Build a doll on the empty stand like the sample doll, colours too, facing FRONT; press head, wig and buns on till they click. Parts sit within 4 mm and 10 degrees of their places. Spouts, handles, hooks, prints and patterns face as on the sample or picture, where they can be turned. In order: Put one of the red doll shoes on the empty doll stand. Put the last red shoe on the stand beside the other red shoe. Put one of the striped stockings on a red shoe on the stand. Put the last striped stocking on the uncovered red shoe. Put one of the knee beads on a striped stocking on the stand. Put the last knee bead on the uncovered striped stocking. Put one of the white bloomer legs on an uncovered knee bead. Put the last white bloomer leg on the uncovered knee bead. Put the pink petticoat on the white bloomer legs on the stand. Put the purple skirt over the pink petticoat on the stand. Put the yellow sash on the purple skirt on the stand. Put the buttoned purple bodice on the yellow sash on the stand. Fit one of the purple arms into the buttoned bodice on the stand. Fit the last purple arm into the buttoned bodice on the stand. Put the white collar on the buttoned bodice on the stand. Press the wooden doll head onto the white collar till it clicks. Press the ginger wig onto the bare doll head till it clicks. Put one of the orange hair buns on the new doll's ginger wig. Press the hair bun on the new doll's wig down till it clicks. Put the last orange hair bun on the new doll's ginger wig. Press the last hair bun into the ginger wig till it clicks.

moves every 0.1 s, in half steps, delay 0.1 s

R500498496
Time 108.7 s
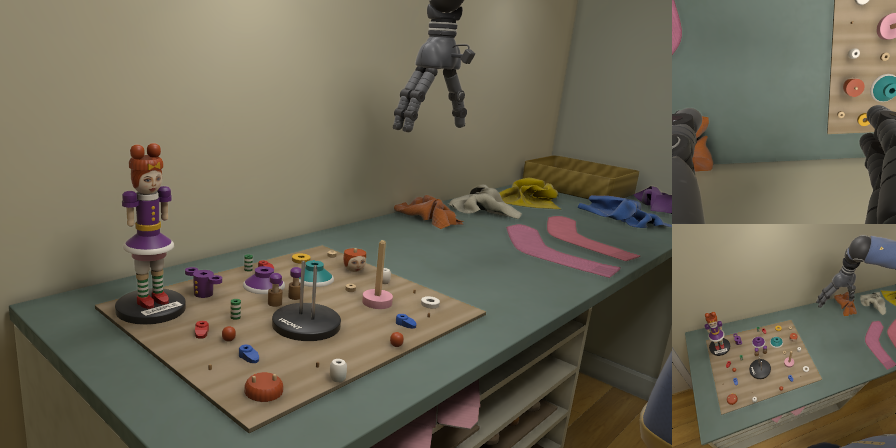C517 R558539581501600500421500439153t500408677i515590678m485590678e667440553

B500500505
B500500516
B500500532
R497498497 B500500548
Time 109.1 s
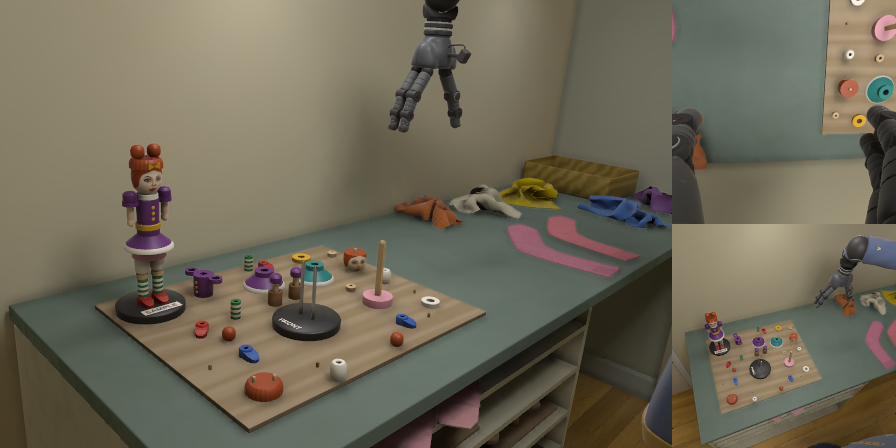C517 R553539577500600499423500437153t500408677i515590678m485590678e665440553

B500500560
B500500568
B500500573
B500500573
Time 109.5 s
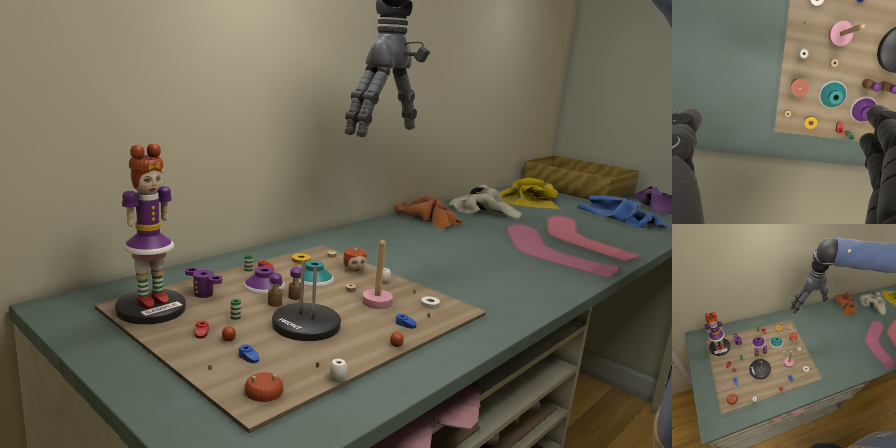C517 R525540555501600500435500424153t500408677i515590678m485590678e642440551

B500500568
B500500559
B500500547
B500500532
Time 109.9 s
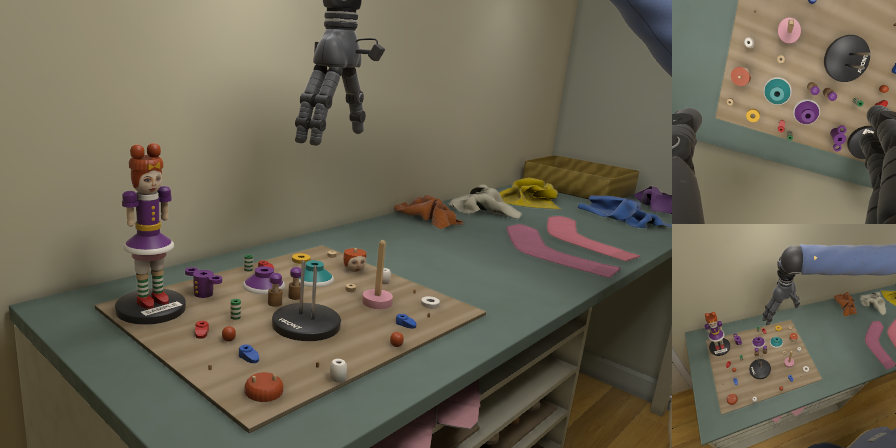C517 R502539526501600500450501413153t500408677i515590678m485590678e615440543

B500500515
hold
hold
hold
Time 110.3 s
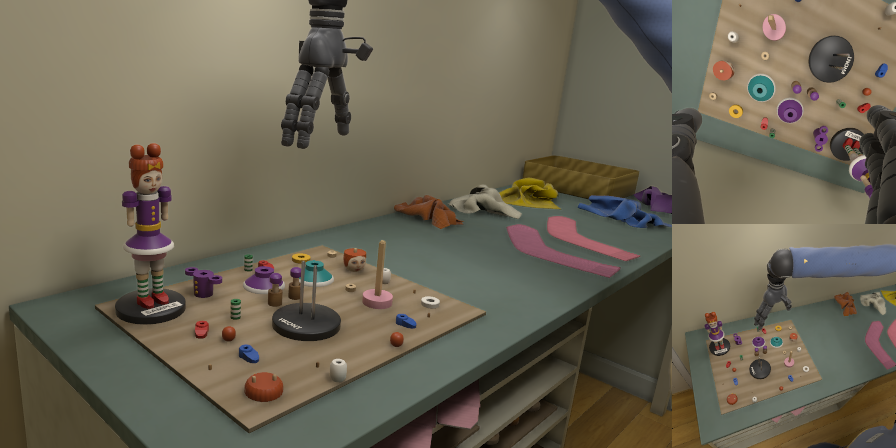C517 R497539520501600500454500411153t500408677i515590678m485590678e608440540

hold
hold
hold
hold
hold
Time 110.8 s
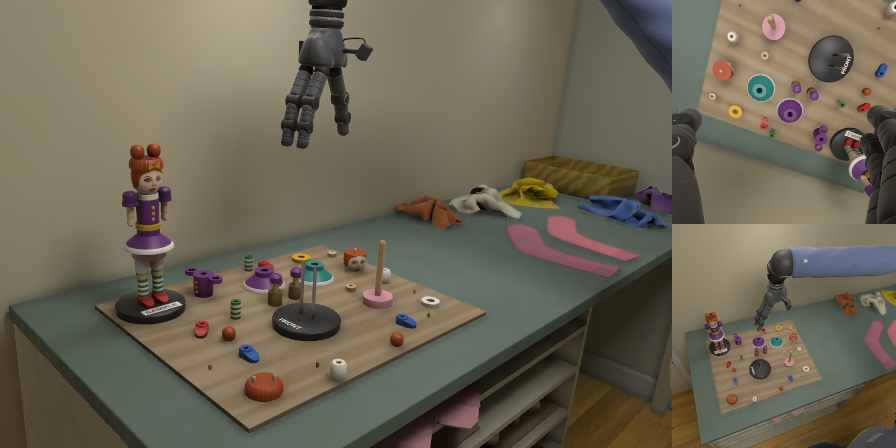C517 R497539520501600500454500411153t500408677i515590678m485590678e608440540

hold
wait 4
R501486497500496500500
R500476500500488500500t500504500i500496500m500496500
R495486504500478500500t500512500i500488500m500488500
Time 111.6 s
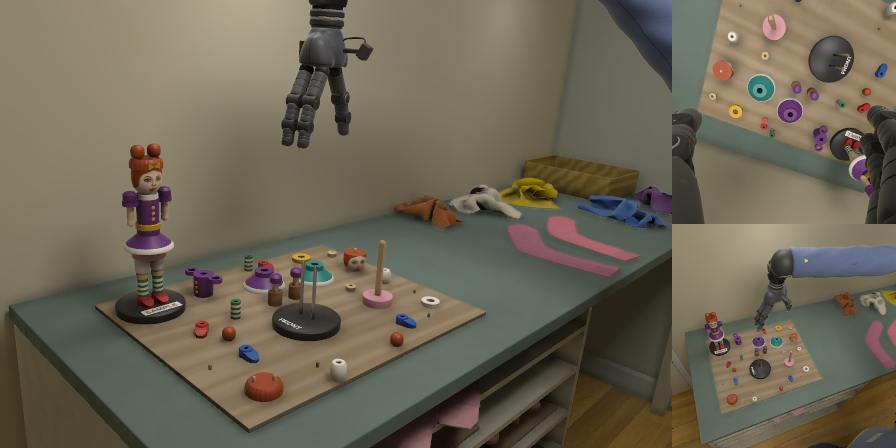C517 R497539520501600500455500411153t500408677i515590678m485590678e608440540

R488508512502468499500
R479536522502464499500t500510499i500489499m500489499
R473552527501466502500t500508499i500490499m500490499
R473558529501466502500t500507500i500489500m500489500
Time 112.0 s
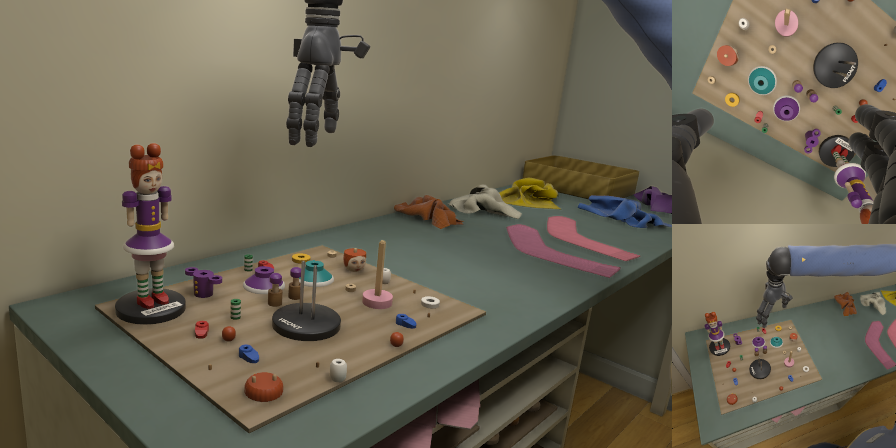C517 R495540523501600500474501403135t500420677i515578678m485578678e606440538

R477554528501464502500t500506500i500488500m500488500e469540524
R479550522501464502500t500506500i500487500m500487500e469542524
R479550522501464502500t500507500i500488500m500488500e468546527
R479552522500462500500t500508500i500488500m500488500e468548527
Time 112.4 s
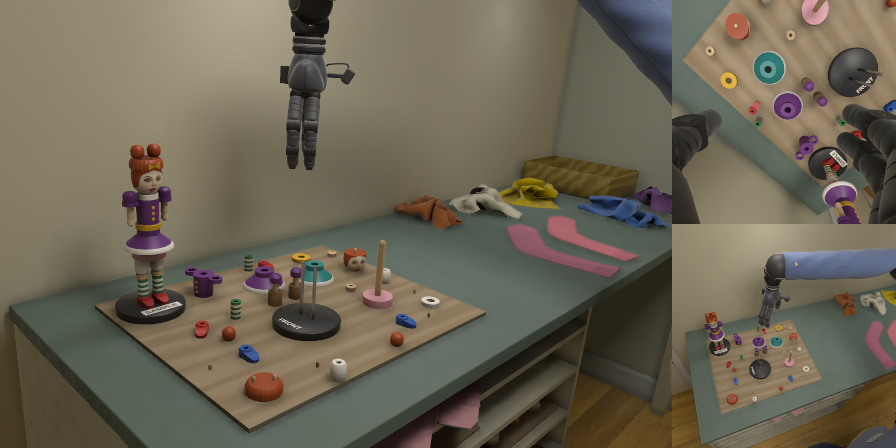C517 R489552529501600500499500400113t500429677i515564678m485564678e601446542

R479556522500462500500t500508500i500488500m500488500
R476566526501464502500t500509500i500488497m500488497e467552523
R474574526501464502500t500509500i500488492m500488492e465562529
R472584532501464502500t500510500i500487486m500487486e459576536
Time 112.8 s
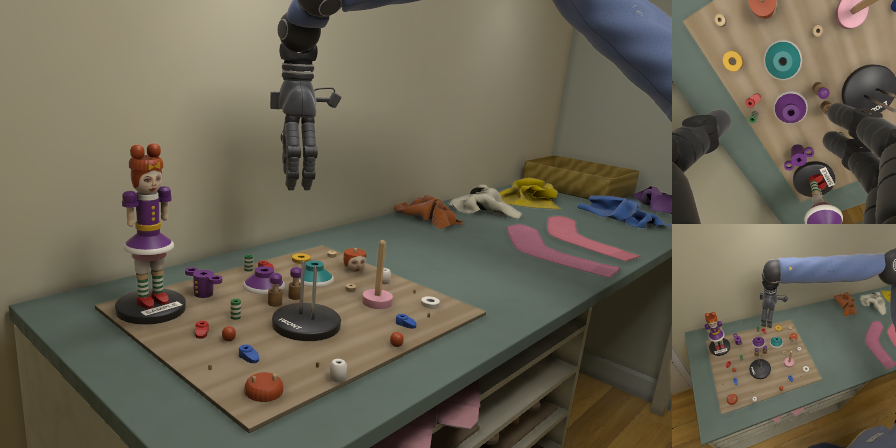C517 R485565534501600500526500403089t500438677i515549677m485549677e595455546

R472588530501464502500t500510500i500488485m500488485e457578532
R473590529501464502500t500510498i500489490m500489490e460574524
R473588529501464502500t500512490i500497495m500497495e462576523
R475586528501464502500t500512485i500498498m500498498e462574519
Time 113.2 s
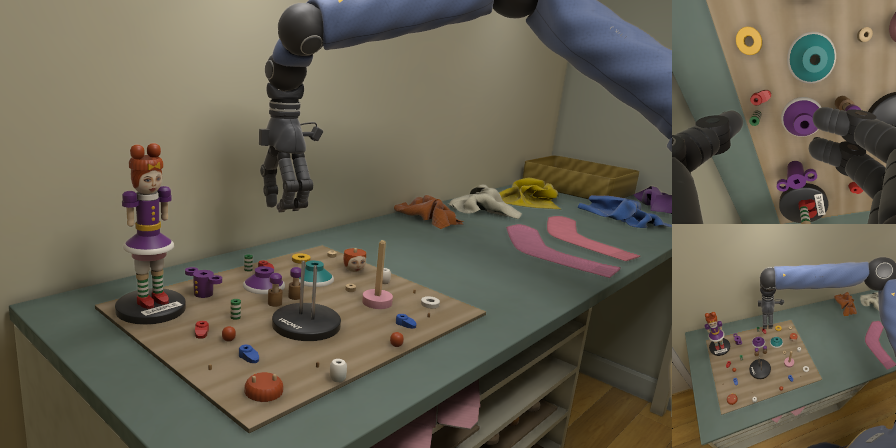C517 R479583541501600500551499414061t500450676i515533662m485533662e587469552

R475586528501466502500t500512484i500497499m500497499e464576518
R478582525501470502500t500510490i500497500m500497500e466576517
R482574519503472501500t500507498i500499500m500499500e473566512
R488554512501474502500t500504503i500494498m500494498e479554511
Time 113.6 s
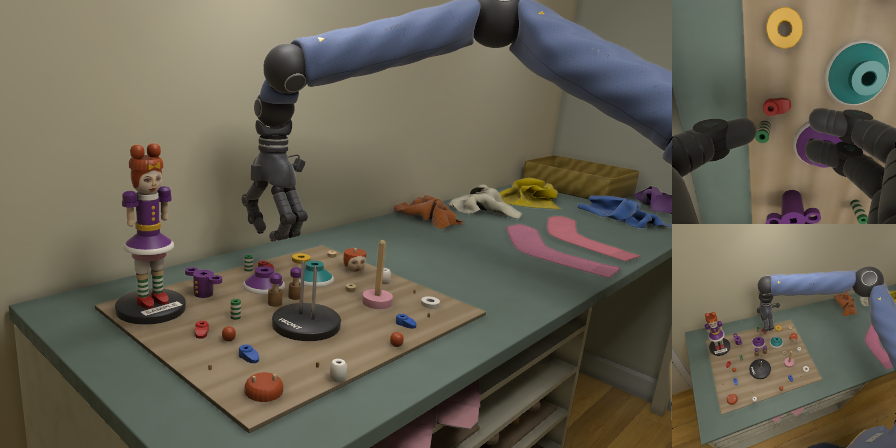C517 R473602547501600500570499429042t500465659i515530660m485530660e580484556

R493536505501476502500t500498500i500499500m500499500e486548513
R498516501501484502500t500499498
Rt500502497
Rt500503499
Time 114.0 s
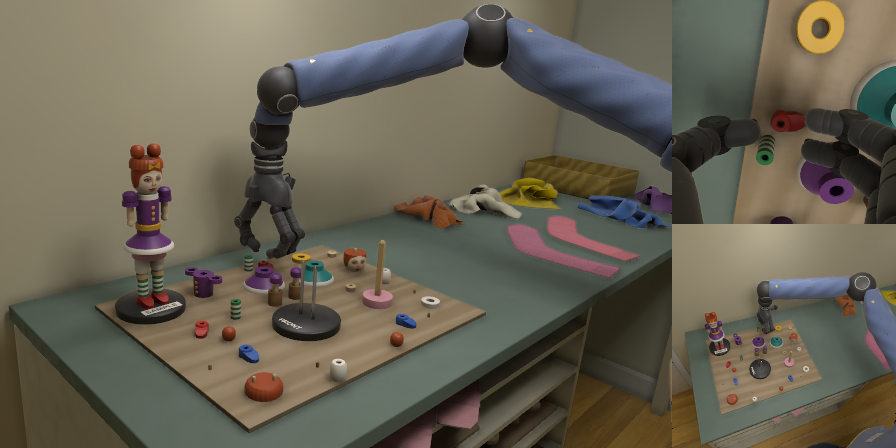C517 R471611549500600500581500441038t500467660i515527659m485527659e578492558

hold
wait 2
R501496497
R502494495
hold
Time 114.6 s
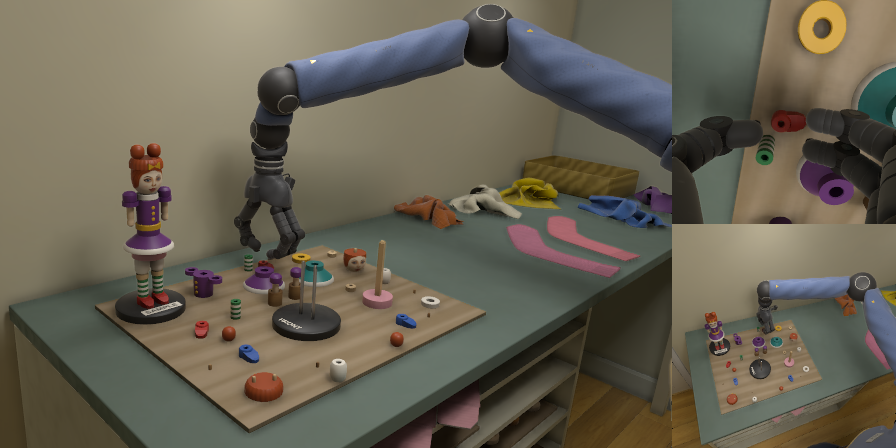C517 R471611549500600500581500442036t500470658i515528660m485528660e578492558

hold
hold
R499516494
R498534490
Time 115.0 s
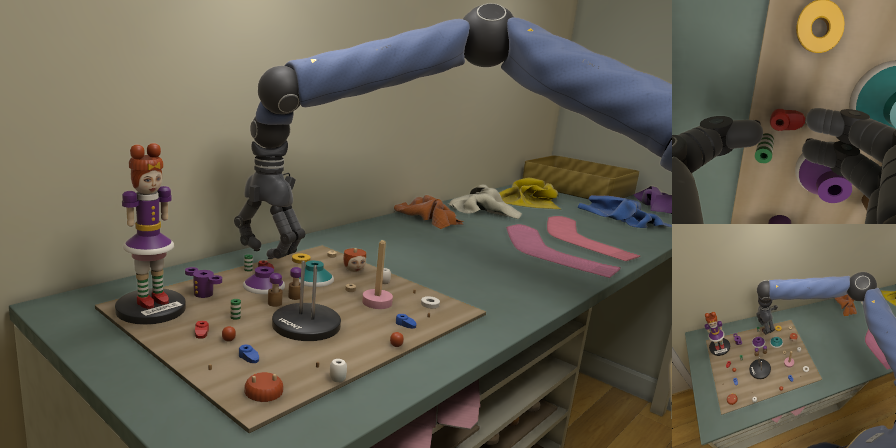C517 R471611549500600500581500441036t500470658i515528660m485528660e578492558

R499538492
R498524496
R501510497
hold
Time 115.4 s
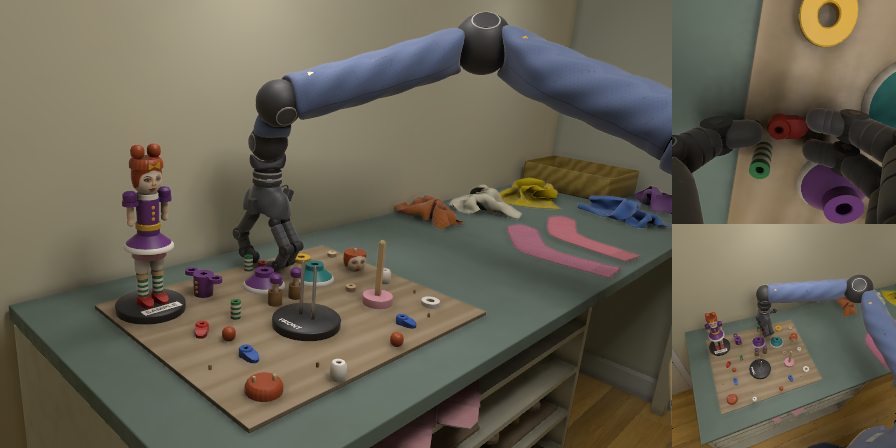C517 R471618548500600500581500441036t500470658i515528660m485528660e577496559

hold
R502498499t500504500i500496500m500496500
Rt500505500i500495500m500495500
hold
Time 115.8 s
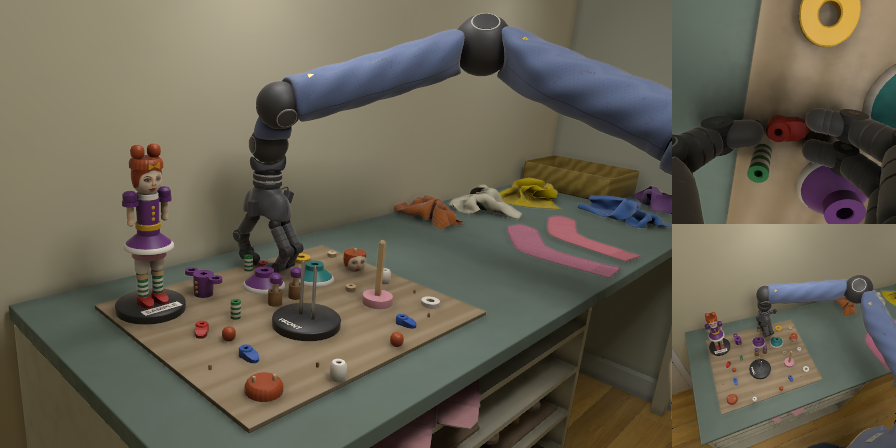C517 R471618548500600500581500441033t500472659i515527660m485527660e577496559

Rt500503500i500495500m500495500
Rt500502500i500495500m500495500
Rt500499500i500499500m500499500
Rt500500499i500499499m500499499
Rt500502498
Ri500499499m500499499
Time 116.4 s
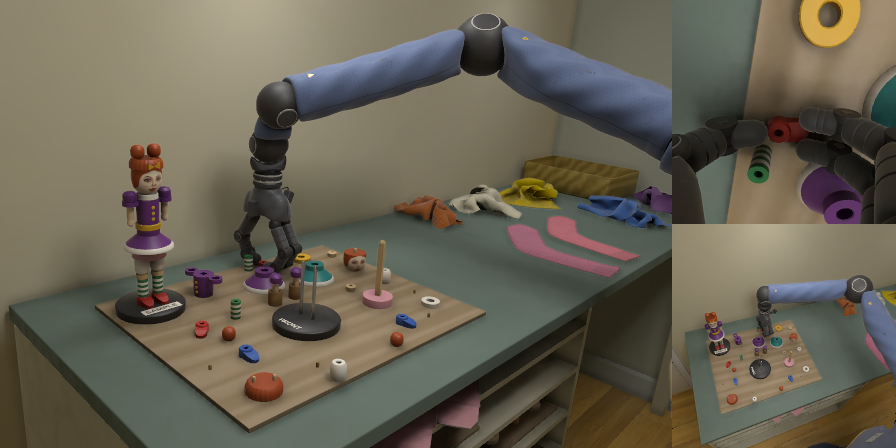C517 R471618548500600500581500441026t500474659i515522660m485522660e577496559

Rt500504499i500497499m500497499
hold
hold
R501480497
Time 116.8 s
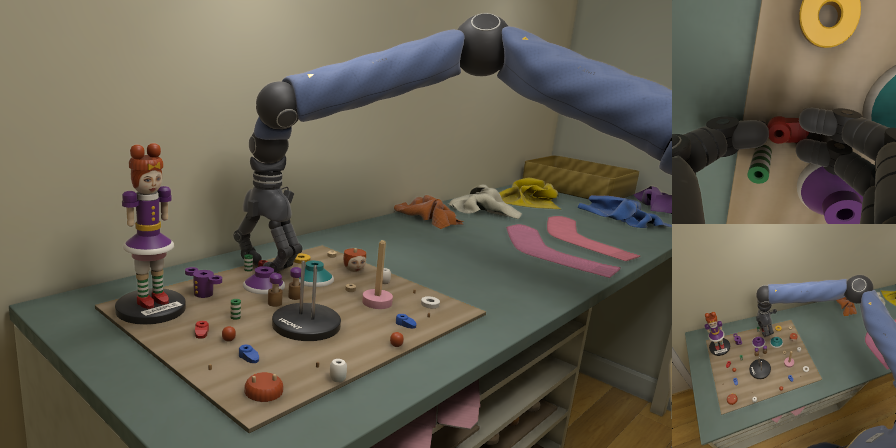C517 R471618548500600500581500441024t500475658i515522660m485522660e577496559

R502458495500502500500
R505432487500510500500i500496499m500496499
R510420474500520500500
R518420451500540500500
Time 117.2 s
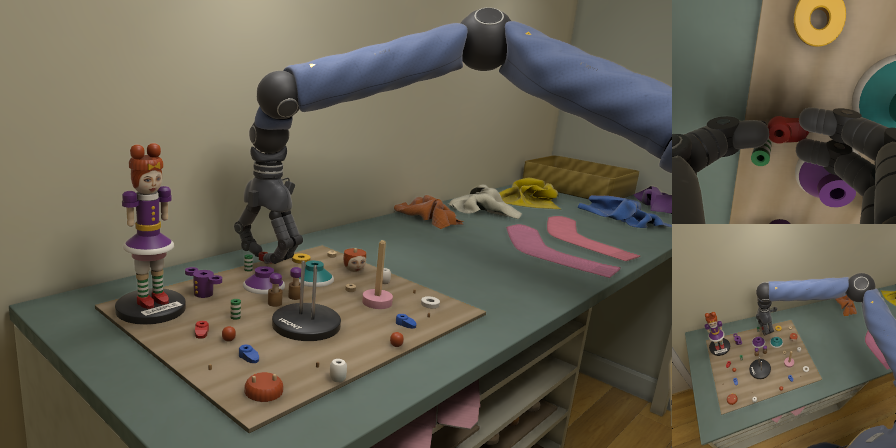C517 R471611547500600500579500439024t500475658i515522660m485522660e578492559

R526434425500558500500e507478497
R532448409499566498500e507480495
R535456401499568498500e504470485
R536462397499568498500e504458474
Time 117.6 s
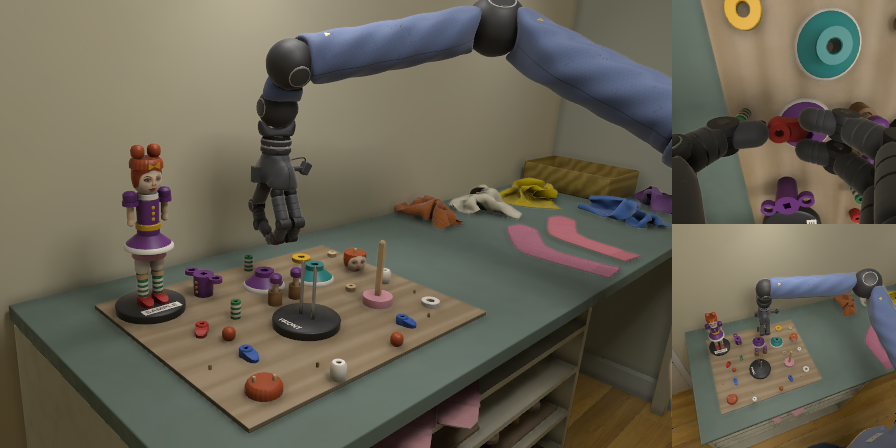C517 R476597534499600500552500415024t500475658i515522660m485522660e582486559

R537462396499568498500e501460473
R537466396499568498500e498478481
R538468398497568499500e493496490
R537470396497570499500e493488484
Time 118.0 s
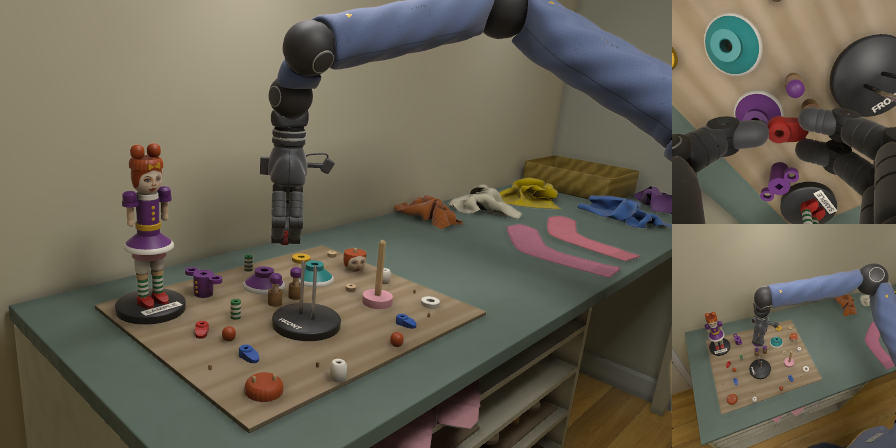C517 R484590513500600501506501400024t500475658i515522660m485522660e583477554

R536470399497568499500e493472470
R534476402500560500500e495460459
R530484415499552498500e494472466
R523496438497548499500e488496483
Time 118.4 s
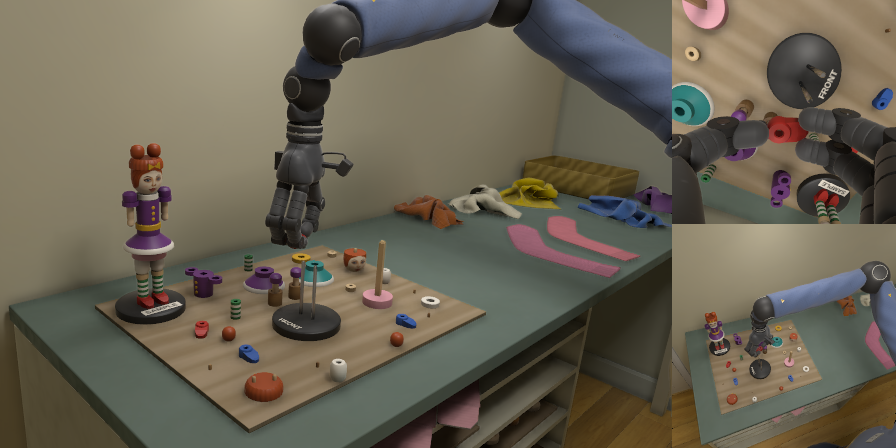C517 R491584493499600501460501408024t500475658i515522660m485522660e583471549

R515506460497544499500
R507508482497528499500
hold
hold
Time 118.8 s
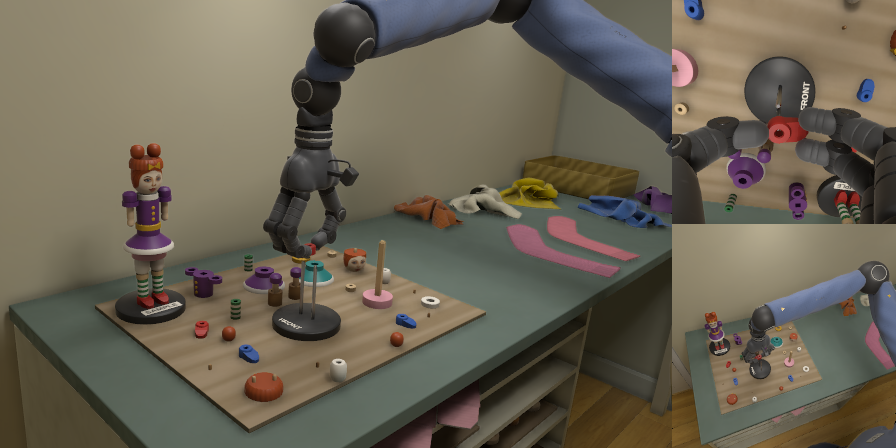C517 R495585484500600500435500424024t500475658i515522660m485522660e581471547

R500496496500500500500
hold
R503500497
R512506493499498503500
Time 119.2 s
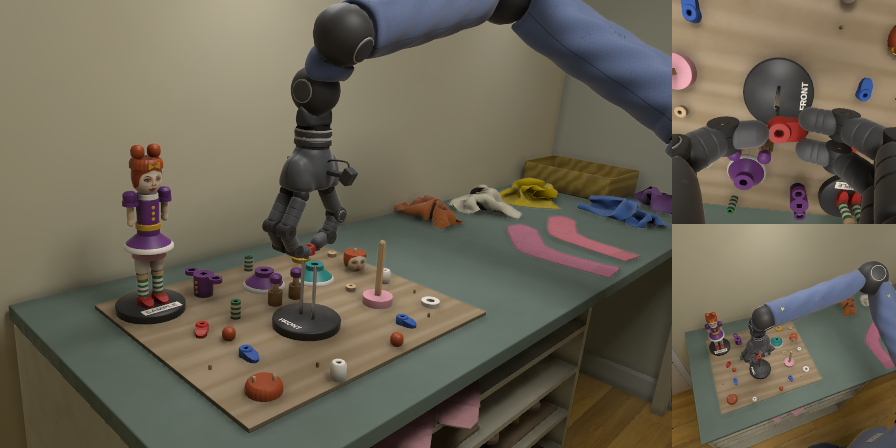C517 R495585484500600500434500425024t500475658i515522660m485522660e581471547

R519512489495494504500
R516514491
R510514493497498503500
hold
